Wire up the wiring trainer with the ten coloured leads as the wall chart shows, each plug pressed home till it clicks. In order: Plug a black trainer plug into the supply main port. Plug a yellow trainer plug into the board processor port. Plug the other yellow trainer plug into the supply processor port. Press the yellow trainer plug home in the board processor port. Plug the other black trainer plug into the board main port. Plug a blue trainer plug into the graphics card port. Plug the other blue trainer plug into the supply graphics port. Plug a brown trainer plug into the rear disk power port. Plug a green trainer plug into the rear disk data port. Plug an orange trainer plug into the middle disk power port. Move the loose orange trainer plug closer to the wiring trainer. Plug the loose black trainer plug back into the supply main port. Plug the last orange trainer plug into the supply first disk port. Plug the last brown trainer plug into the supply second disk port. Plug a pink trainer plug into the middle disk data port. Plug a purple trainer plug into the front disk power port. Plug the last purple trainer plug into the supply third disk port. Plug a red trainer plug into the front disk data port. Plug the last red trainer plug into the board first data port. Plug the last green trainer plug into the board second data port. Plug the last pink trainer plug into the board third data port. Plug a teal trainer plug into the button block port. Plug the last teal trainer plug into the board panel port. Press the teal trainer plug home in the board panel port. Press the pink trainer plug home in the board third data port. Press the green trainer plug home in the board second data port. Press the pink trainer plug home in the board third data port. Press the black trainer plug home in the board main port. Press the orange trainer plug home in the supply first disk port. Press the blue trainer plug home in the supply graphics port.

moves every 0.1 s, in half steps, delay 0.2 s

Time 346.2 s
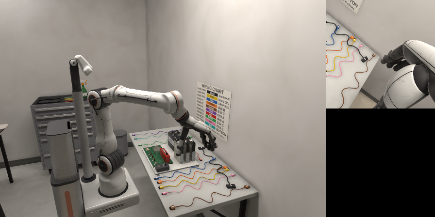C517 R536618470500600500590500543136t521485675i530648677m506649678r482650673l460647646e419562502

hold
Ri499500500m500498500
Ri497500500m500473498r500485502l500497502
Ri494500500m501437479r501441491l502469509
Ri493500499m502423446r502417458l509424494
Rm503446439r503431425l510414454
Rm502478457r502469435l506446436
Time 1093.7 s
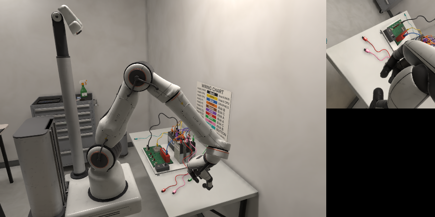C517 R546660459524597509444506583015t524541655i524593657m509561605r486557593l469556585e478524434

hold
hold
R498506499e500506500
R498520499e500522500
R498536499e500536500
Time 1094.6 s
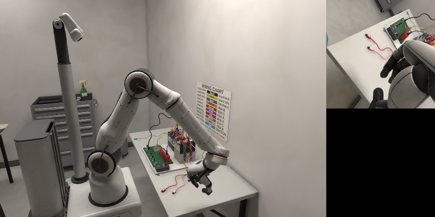C517 R546669459524597509444507582015t524541655i524593657m509561605r486557593l469556585e479531434

R498512499e493520499
hold
hold
hold
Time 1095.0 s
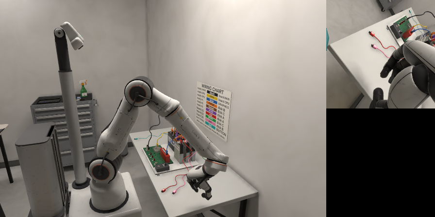C517 R546674459525597509444507583015t524541655i524593657m509561605r486557593l469556585e478539434

hold
R487502513496498505500
R475506529491496511500
R465510544488496518500
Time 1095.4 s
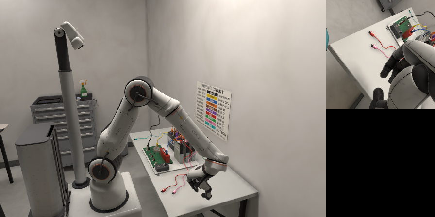C517 R546675459524597509444507582015t524541655i524593657m509561605r486557593l469556585e478538434

R456514555484494523500
R449516561482492526500
R445518566480492528500
R442520566481492531500
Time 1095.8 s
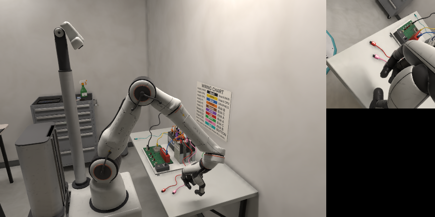C517 R538677467512599500440507580015t524541655i524593657m509561605r486557593l469556585e480539440

R444522568481492531500
R442524566481490531500
R443526565481490531500
R446526559482492529500
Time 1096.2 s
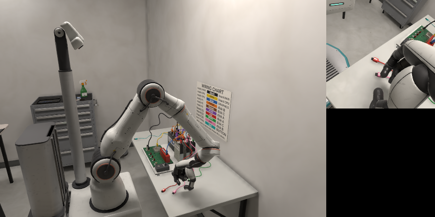C517 R523682483488598482433506574015t524541655i524593657m509561605r486557593l469556585e487544450

R451526553483494528500
R462522541488496521500
R469520532493498515500
R481514518497498508500
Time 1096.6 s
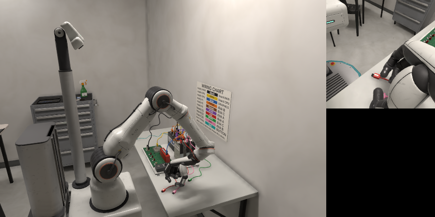C517 R511687494471590466427502569015t524541655i524593657m509561605r486557593l469556585e495554464

R487510510499500504500
R493508505
R496506502
hold
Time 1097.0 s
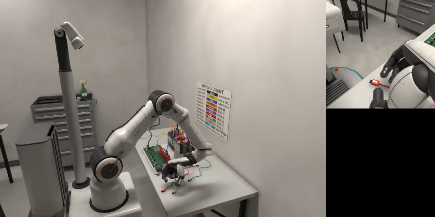C517 R507690498466586463427500568015t524541655i524593657m509561605r486557593l469556585e497559470

R498500499500500500500
hold
hold
hold
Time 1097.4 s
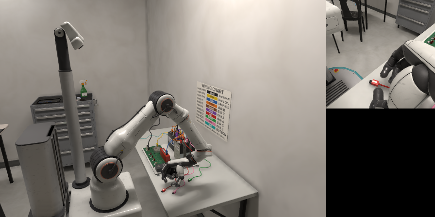C517 R507691499466586463427500568015t524541655i524593657m509561605r486557593l469556585e498560470

hold
R500498497
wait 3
R483504499500502500500
R467512499
R464526500501504498500
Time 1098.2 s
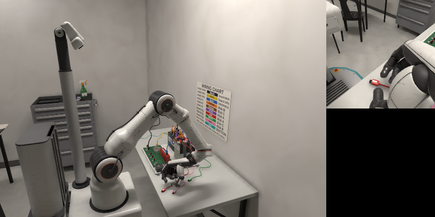C517 R507691499466586463427500568015t524541655i524593657m509561605r486557593l469556585e498560470

R472536500
R483538499
R491534498500502500500
R496524499
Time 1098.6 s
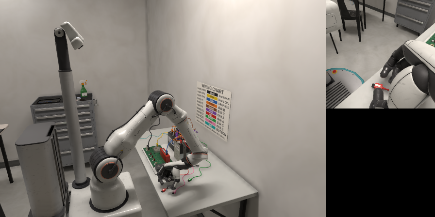C517 R501697499465587464428500570015t524541655i524593657m509561605r486557593l469556585e498560471

R498516499
R498508499
R500506497
hold
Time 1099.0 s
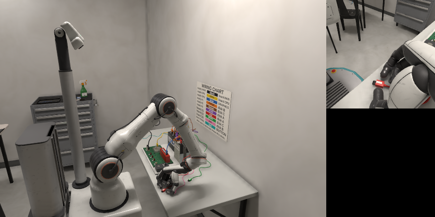C517 R500702499465586464429500570015t524541655i524593657m509561605r486557593l469556585e500564473

hold
R498500499t499505500i500498500
R498498499t499508500i500495500
Rt500507500
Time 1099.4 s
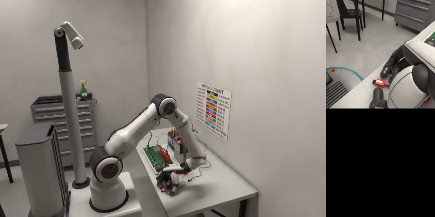C517 R500703499465586464429500570014t525541655i524592656m509561605r486557593l469556585e500564473

Rt500503500i501495500
Ri501495500
Rt500501500i501495500
Rt500502500i500495500
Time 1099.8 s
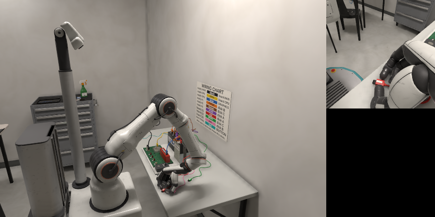C517 R499703499465587464429500570005t525548655i525589656m509561605r486557593l469556585e500564473

Rt500503500i500495500
Rt499504500i500495500
Rt500502498i501497498m500501500
Rt501508495i502491494m500500496r500500497l501500497
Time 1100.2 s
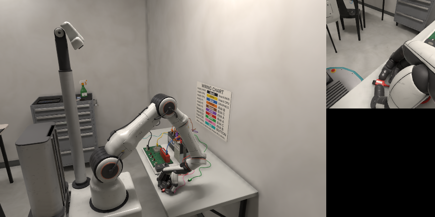C517 R499703499465587464429500570001t525549655i526583657m509561605r486557593l469556585e500564473

Rt502515492i503485491m500499495r500500496l501501496
Rt502511495i502489495m500500495r500500496
Rt501506498i501494497m500500495r500500496l501501496
Rm500500495r500500496
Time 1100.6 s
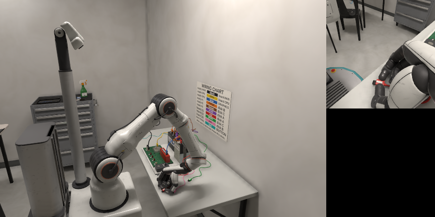C517 R499703499465587464429500570000t525551654i526581656m509561602r486557591l470556582e500564473

R498494499m500500496r500501496l501501497
R500484503506502499500m500500496r500501496l500501497
R503470510511506496500m500500496r500501496l500501497
R502458520519512495500t501507497i501493497m500500496r499501496l500501497
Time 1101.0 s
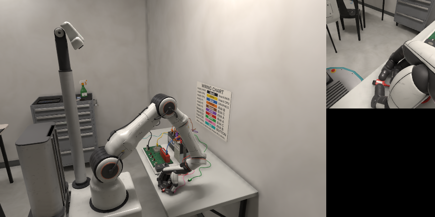C517 R499703499465587464429500570000t525551654i526581656m509561596r486557587l470557578e500564473

R501450531527518496500t501506497i501494497m500501497r499501497l500501497
R499446540534522496500t501507497i501493497m500502498r499502498
R497444546539524495500t501509496i502491495m500502498r500502498
R493446551541524494500t501510495i502490494l500500499
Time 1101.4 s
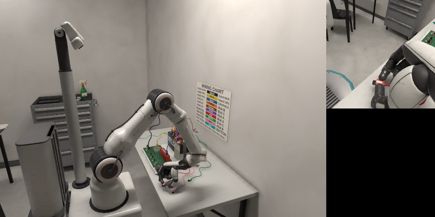C517 R500695505466592479435493575000t525551654i526581656m509562591r486559581l469559574e495556468

R491448557539524493500t501512494i502488493r500502499
R488452560539526490500t501514494i502487493
R486454563538526487500t502515493i503485492
R483456566537524486500
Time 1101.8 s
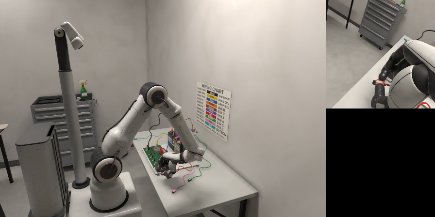C517 R499684518470595511447474581000t525551654i526581656m509564589r486561580l469559572e488548461

R482460570536522483500t502517492i503483491
R480466573533522481500
R477470577531520476500
R476474578528518474500
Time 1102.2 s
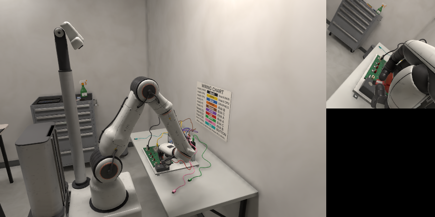C517 R497674534485591540457458580000t525551654i526581656m509564589r486561580l469559572e479541459

R473480578524516473500
R472486580521516471500
R471494579516514470500
R470502573512512469500
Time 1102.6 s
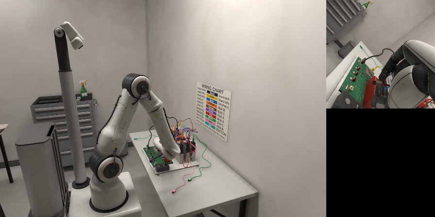C517 R494669550504583556460451577000t525551654i526581656m509564589r486561580l469559572e471539463

R470508573509512466500
R470512570506512467500
R467518571501512467500
R468524566498512468500
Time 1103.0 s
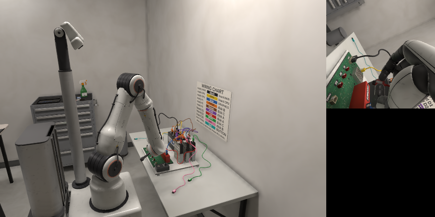C517 R489668569531573561456454577000t525551654i526581656m509564589r486561580l469559572e464539472

R466530565495512468500
R466538562492512468500
R467542558491512470500
R466548555488514470500
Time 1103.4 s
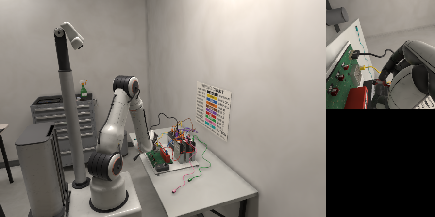C517 R483672584553564556454466582000t525551654i526581656m509564589r486561580l469559572e456544484

R469548549487516472500
R474542536489514478500
R483536525490512484500
R490526515490510490500
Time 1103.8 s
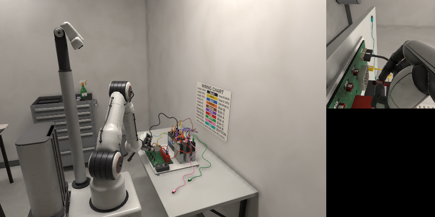C517 R479681595569556545457481589000t525551654i526581656m509564589r486561580l469559572e445553498

R493518509495506493500
R493512505497504495500
R497508500497504498500t502515494i503485492
R499502502t502512495i503487493
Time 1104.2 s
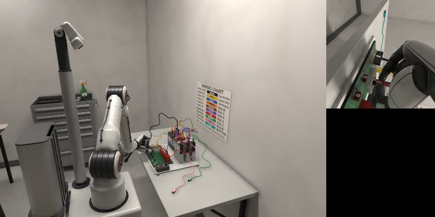C517 R476688600579551534465493593000t525551654i526581656m509564589r486561580l469559572e440559505

Rt501508497i501491496m500501499r499500499l500501499
Rt501507497i501492496
Rr500500499
Rl501499500
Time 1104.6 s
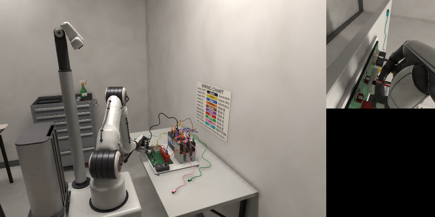C517 R476689600581550532466495594000t525551654i526581657m509564589r486561580l469559572e439561506

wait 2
R500500497502498497500
R498502499504498495500
R498506499507500495500t501508497i502491495m500499501
R498506499507500495500
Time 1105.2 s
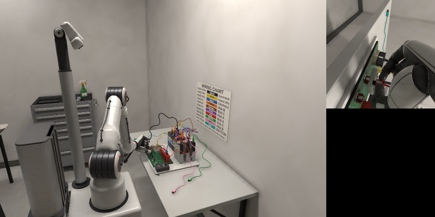C517 R476689600581549533466494594001t525551654i526581657m509565588r486561579l469559572e439561506

R500506497504500495500
Rt501507497i501492496
R500504500
R500504500
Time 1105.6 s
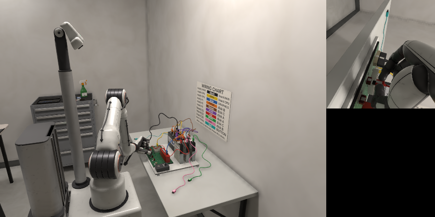C517 R476691600582545534465492593000t525551655i526581657m509564589r486561579l469559572e438564508

R501504498
R501504498
Rt501509496i502490495
Rt501511496i502489494l501500501
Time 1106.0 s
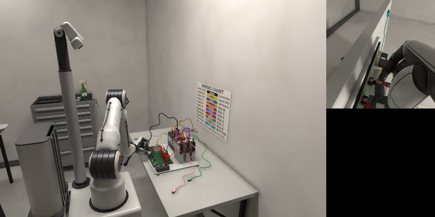C517 R476691600582545534465492593000t525551654i526581657m509564589r486561579l469559572e438565509

Rt502513495i503487493
Rt502514494i503485492
R502502497t503517492i504483490
R502504497502498501500i503483490
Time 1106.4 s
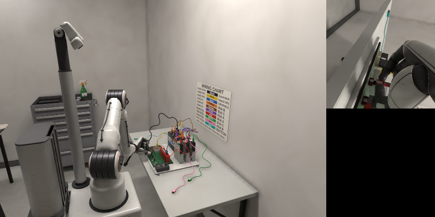C517 R476692600582545535465492593000t524551654i526581657m509564589r486561579l469559572e438565509

R502508494500496503500
R502512494502498504500
R504514495503500505500
R504516495
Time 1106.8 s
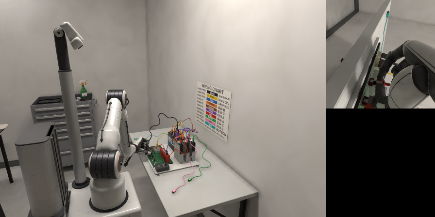C517 R475692601582545536464491593000t524552654i530581656m509564589r486561579l469559572e438565509

R504518495502500504500
R505518497
hold
R504510495t507516493
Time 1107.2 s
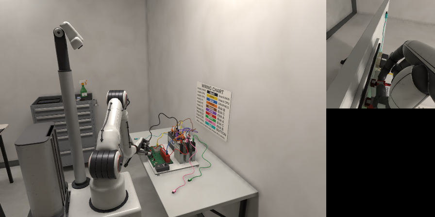C517 R475693600580547538464487592000t522552654i527581657m509564589r486561579l469559572e439566510

R504510495498500499500
R502506497497500498500
R502502497495500496500
hold
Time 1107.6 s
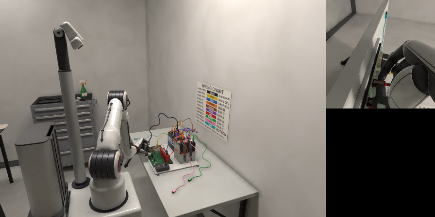C517 R475694600580547538464487592000t522552654i527581656m509564589r486561579l469559572e439567510

R501502498
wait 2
R501500498t503509497i500491496
R501498498t499500500i500499500l500500501
Rt500499500i500501500l500500501
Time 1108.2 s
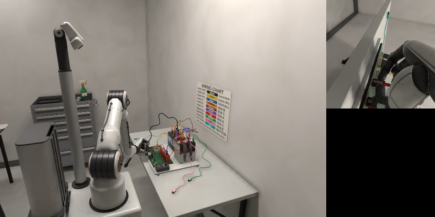C517 R475694600580547537464490593000t523551654i528581656m509564589r486561579l469559572e439566510

Rt500498500i501502500l501500500
R498498496t500498500i500502500l501500500
R494494495t500497500i500503500
R486486492t500496500i500504500
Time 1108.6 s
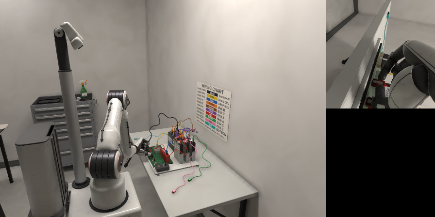C517 R475694600580547537464490593003t523549654i528583657m509564589r486561579l469559572e439566510

R480480489t500498500i499504500m500499504r500499502l500499502
R473474486t501499500m500498509r500495505l500500504
R470470486i498501500m500497511r500497509l501498505
R480480489m500499510r500499505l502497508
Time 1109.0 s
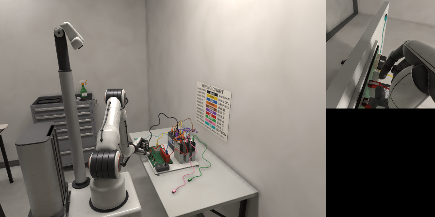C517 R473691599580547537464490593008t523546654i527587657m509563590r486561579l468559573e437564508

R495492496t501500500m500501507r500500503
Rm500500503r500500503l500500504
Rm500501502l500500503
R500496497500498500500t500497500i499502499r500500503
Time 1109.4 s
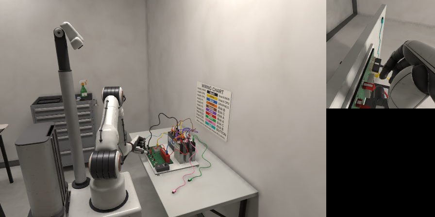C517 R469688597580547537464490593007t524546654i525588657m509561604r486558587l470556582e435560505

R499486492505496504500t500496500i499504499r500500503
R503472487509494507500t500496500i499504500m500500501r500500503l501500501
R513456477514490514500r500500503
R526448467518488519500
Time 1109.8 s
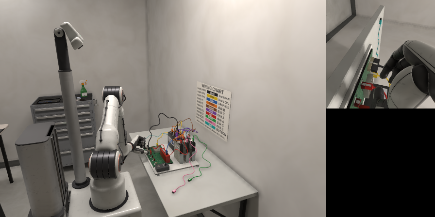C517 R468686596579547540462487592012t524543654i525590656m509562605r486557591l469556584e435559505

R540444456520488526500
R553444450521490532500
R558450449521492535500
R559458448521492535500
